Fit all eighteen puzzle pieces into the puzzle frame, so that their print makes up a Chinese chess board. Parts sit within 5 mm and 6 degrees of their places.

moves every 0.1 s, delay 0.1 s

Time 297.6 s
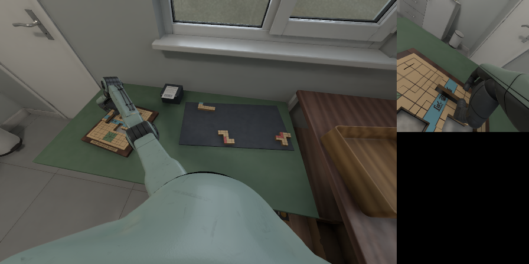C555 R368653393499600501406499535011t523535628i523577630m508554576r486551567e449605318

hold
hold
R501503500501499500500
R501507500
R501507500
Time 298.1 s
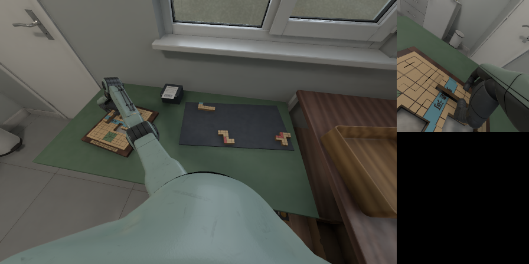C555 R368654394499600501406499534011t523535628i523577630m508554576r486551567e449605318

R500505500
R500504500500499500500
R500503500
R500502500
hold
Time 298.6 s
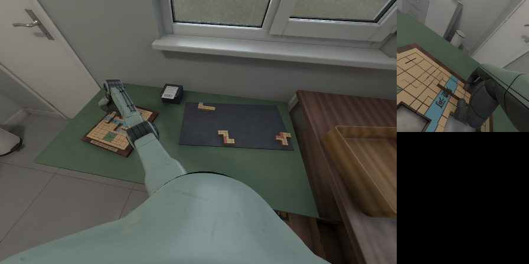C555 R368657394499600501406499533011t523535628i523577630m508554576r486551567e449605318

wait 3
Rt500508497i502490496
Rt500503499i501496499
Rt500499500i500501500
hold
Rt500499500
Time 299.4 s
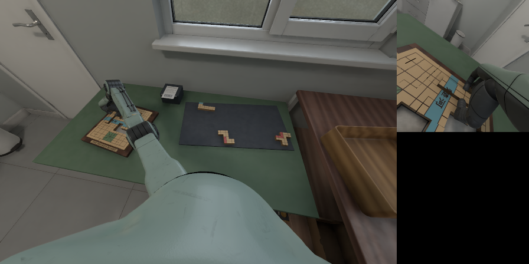C555 R368657394499600501406499533012t523534629i524577631m508554576r486551567e449605318

Rt500499500i500501500
Rt500496501i499503500
Rt500494501i499505499
Rt500496499
Rt500499499m500499503r500499502
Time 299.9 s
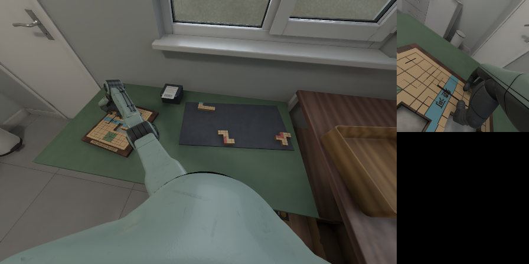C555 R368657394499600501406499533018t523530629i523581631m508554576r486551567e449605318

Rt500501499i500501500m500499506r500498505
Rm500498508r500497507
Rm500500507r500498507
Rm500500507r500500507
Rm500501505
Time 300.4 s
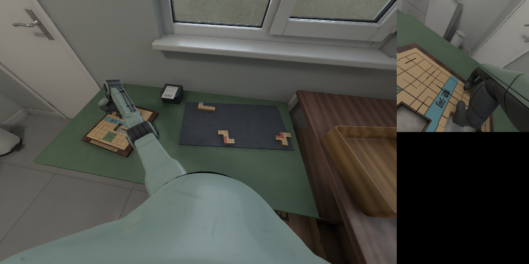C555 R368657394499600501406499533019t523529628i523583630m508552585r487548575e449605318

Rr500500503
R500496500m500500502e500497500
R500489500r500500501e500490500
R500482500e500483500
R500476500e500480500
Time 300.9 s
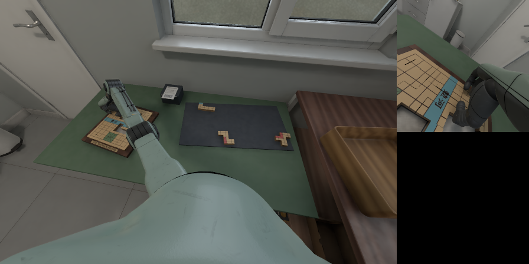C555 R368656394499600501406499533020t523529628i523583630m508552589r487548579e449605318

R501475500e500480500
R501478500e500480500
R500481500e500480500
R500482500e500481500
R500481499e500481500
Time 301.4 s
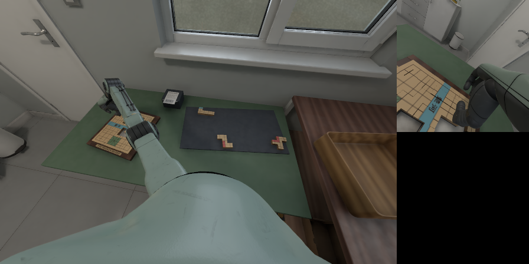C555 R368655394499600501406499533020t523529628i523583630m508552589r487549580e449605318

R500480499e500480499
R500479500e500479500
R500481500e500480500
R500482500e500481500
R500485500e500481500
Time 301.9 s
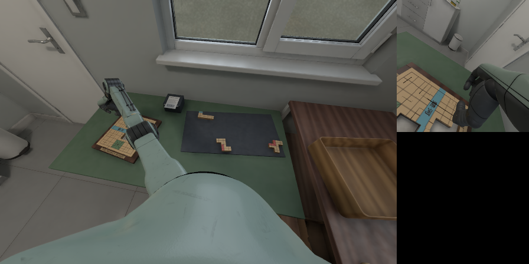C555 R368655394499600501406499533020t523529628i523583630m508552589r487549580e449604318

R501491500e500486500
hold
hold
hold
hold
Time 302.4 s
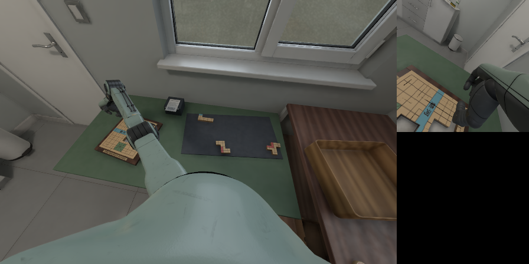C555 R368657394499600501406499533020t523529628i523583630m508552589r487549580e449605318

hold
R502500499500501500500
R505501499500503500500
R513502497500506500500
R521501495500509500500
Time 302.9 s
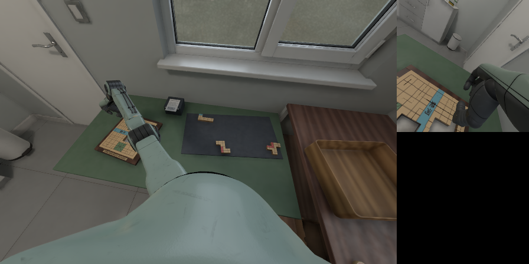C555 R370657393499600501407499536020t523529628i523583630m508552589r487549580e450607317

R528503493500512500500
R532503493500515499500
R535504492500517499500
R539504491500518500500
R545505489499520500500
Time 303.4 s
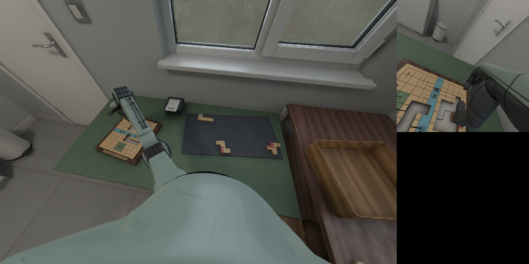C555 R389659389499600502422498563020t523529628i523583630m508552589r487549580e462631305

R550506488499523499500
R554508488499525499500
R557509487499527499500
R559510487499527499500
R559510486499527499500
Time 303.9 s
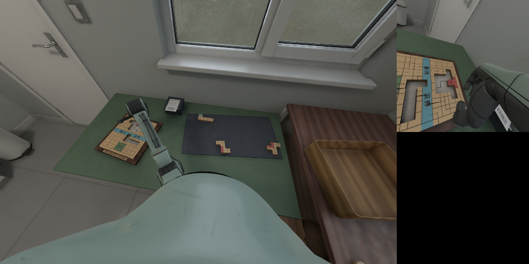C555 R418663382499600502460498591020t523529628i523583630m508552589r487549580e475648291

R559511486499528499500
R559511487499528499500
R558512487499527498500
R559512487499527498500
R559512486499527499500
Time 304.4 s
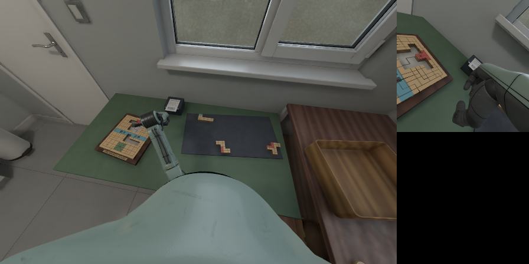C555 R447668375500600501505499600020t523529628i523583630m508552589r487549580e484655280

R559512486499528499500
R559512487499528499500
R559512487500527499500
R559512487499527499500
R559511487499528499500
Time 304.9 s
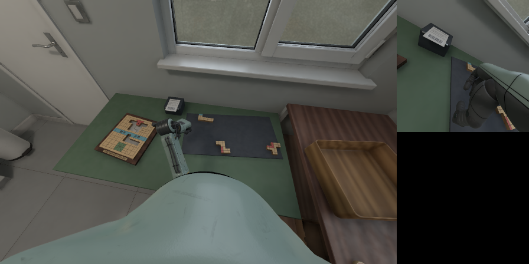C555 R480675367499600501554500584020t523529628i523583630m508552589r487549580e493660270

R559511487499528499500
R559510486499528498500
R559509486499528498500
R559509487500527499500
R559509487500527499500
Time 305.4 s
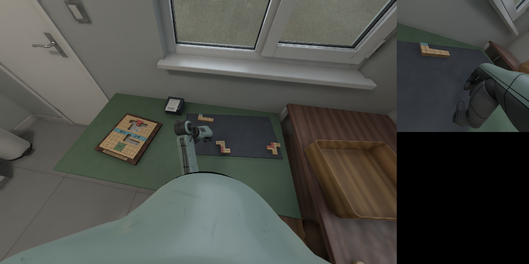C555 R512680360499600500589501545020t523529628i523583630m508552589r487549580e499661266

R557507487499527499500
R551506489499524499500
R542505491500520499500
R530504494500514499500
R518503496499508499500
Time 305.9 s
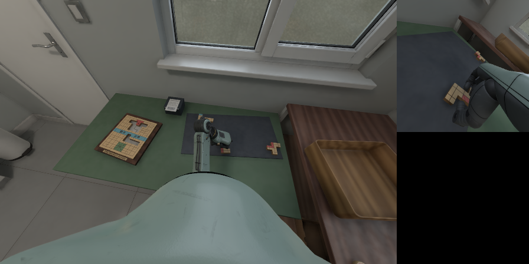C555 R539684354499600501600501504020t523529628i523583630m508552589r487549580e505661269

R508503498
R502502500500501499500
hold
hold
R500503500
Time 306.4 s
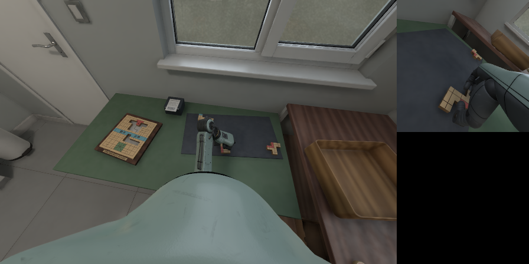C555 R542685353500600500600500499020t523529628i523583630m508552589r487549580e506661270

R500507500
R500510500
R500512500
R500510500
R500506500
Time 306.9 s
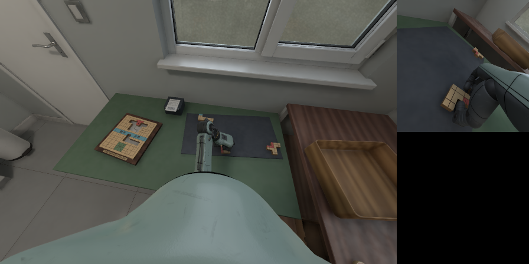C555 R542689353500600500600500499020t523529628i523583630m508552589r487549580e506661268

hold
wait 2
R500500500t499503500i500497500
Rt499505500i500496500
Rt500504500i501496500
Rt500503500i500496500
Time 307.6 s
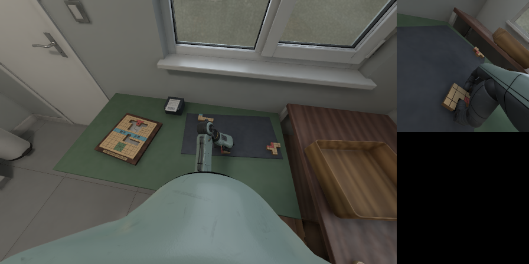C555 R542690353500600500600500499015t522532628i523580630m508552589r487549580e505661268

Ri500496500
Rt500500501i500500501
Rt501501499i501497499m500500499r500500499
Rt501507497i501493497m500500496r500500496
Rt501510495i502489494
Rt501510496i502490495m500500496r500500496
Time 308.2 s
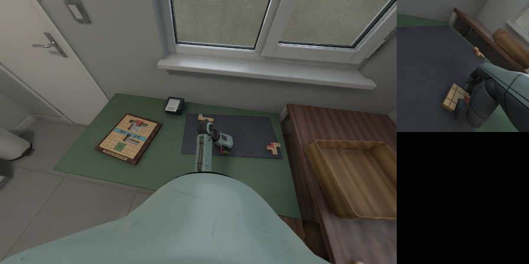C555 R542690353500600500600500499011t522534628i524577630m508552588r487549578e506661268

Rt501512496i502488496m500500496r500500497
Rm500500496r500500497
Ri502488495m500500496r500501497
Rm500500496r500501497
hold
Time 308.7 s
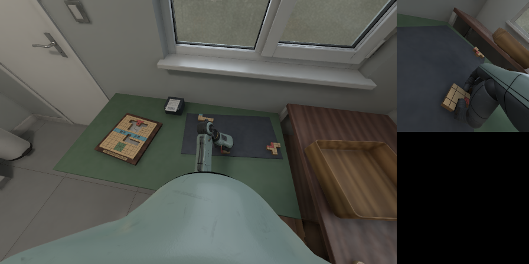C555 R542690353500600500600500499011t523535628i524576631m508552582r487549573e505661268

R500497500m500500497r500501497
R500492500
R500486500m500501498r500501497
R499479500
R495478501500497500500
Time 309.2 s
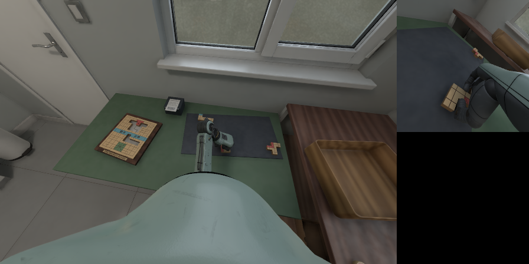C555 R542687353500600500600500499011t523535629i524576631m508553577r486551569e506661269

R488482503500494500500
R477489507500488500500
R464495510499481500500
R453499512499476500500
R446500514500473500500
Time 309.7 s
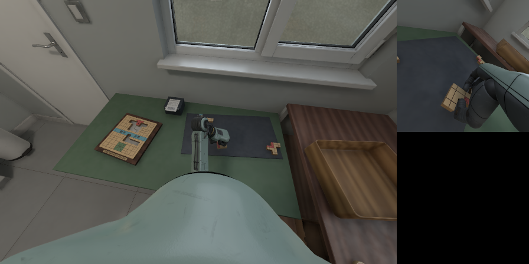C555 R532679356500600500598500517011t523535629i524576631m508553577r487551568e503661270

R442501515501470500500
R441501516501469501500
R441500516500470501500
R441500516500470501500
R441500516500469501500
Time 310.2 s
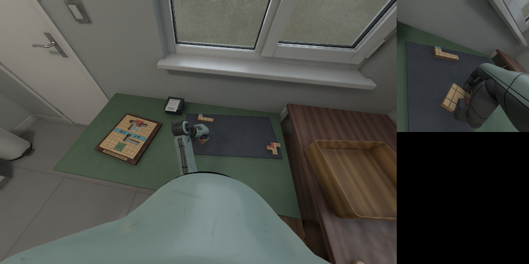C555 R500679364501600500575499566011t523535629i524576631m508553577r487551567e498661266

R441500516501469502500
R441500516501469502500
R441500516500469501500
R441499516500470501500
R441500516501470501500
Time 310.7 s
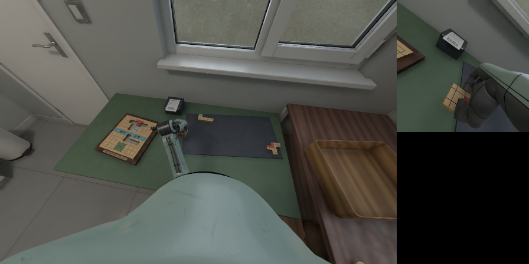C555 R468679373501600500525500597011t523535629i524576631m508553577r487551567e493660271

R440500516501469502500
R441499517500469502500
R441499517500469502500
R441500517500470501500
R442500516501470501500
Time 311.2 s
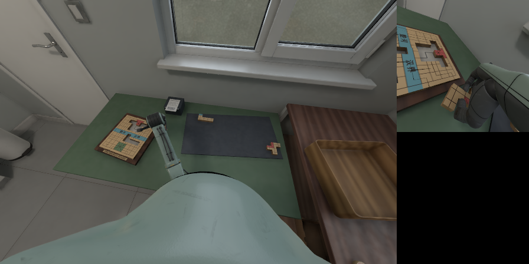C555 R435679381501600500468500595011t523535629i524576631m508553577r487551567e484654283

R443500516501470502500
R447501515500473502500
R454501513500476502500
R459501512501478502500
R464501511501481502500
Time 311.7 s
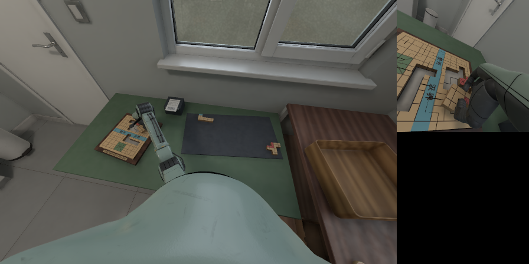C555 R405680389501600500424500565011t523535629i524576631m508553577r487551567e472641300

R469502509500484501500
R473503508500486501500
R476502508500488501500
R480502506500490501500
R486502505500493501500
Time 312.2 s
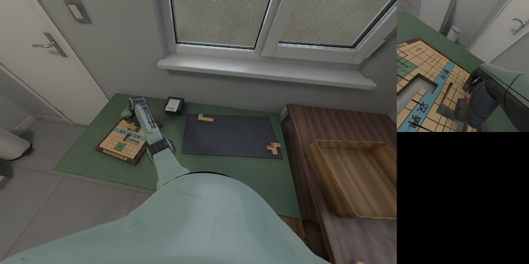C555 R388681394500600500408500539011t523535629i524576631m508553577r487551567e462624313

R494502503500496501500
R499501501
hold
hold
hold
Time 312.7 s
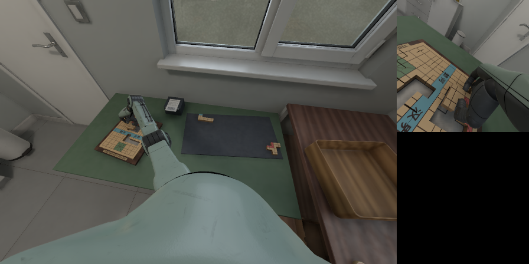C555 R384682395499600500405499532011t523535629i524576631m508553577r487551567e459617317

R500503500
R500506500500500499500
R500506500
R500504500
R500504500
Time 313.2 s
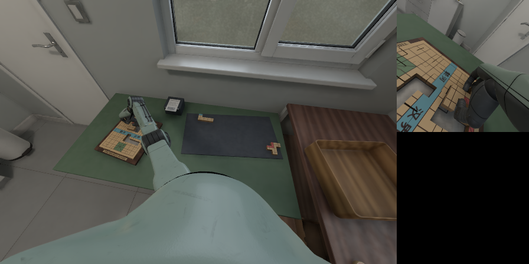C555 R384685395500600500405500532011t523535629i524576631m508553577r487551567e459616317

R500503500
R500503500501502500500
R500503500500503500500
R500502500500502500500
hold
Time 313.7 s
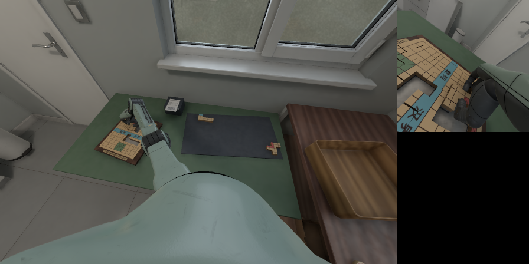C555 R384686395500600501406500534011t523535629i524576631m508553577r487551567e459617317

hold
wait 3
Rt501506498i501494497
Rt500499500i500499500
Ri500501500
Rt500499500
